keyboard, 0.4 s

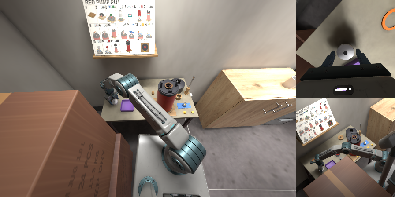R -316 766 521, 0 100 -1, 52 1 86, 68. Base. Head 2 54. Camera 1512, 0 81 58, 100 0 0

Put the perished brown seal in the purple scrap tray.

> r32
